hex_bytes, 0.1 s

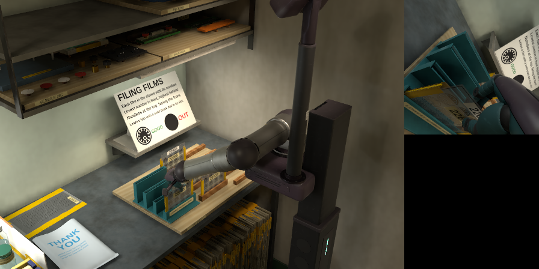R -103 1133 1603, 27 89 37, -71 -7 70, 6, tips 14 34 124, 24 54 125, 6 56 125, -10 43 56, -22 42 51. Camera 1275, 0 48 88, 100 0 0

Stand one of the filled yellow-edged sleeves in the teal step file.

73580A7747FA8157F3B9C8057E78007F683A7FF80582B8068017F38197FE7FA813
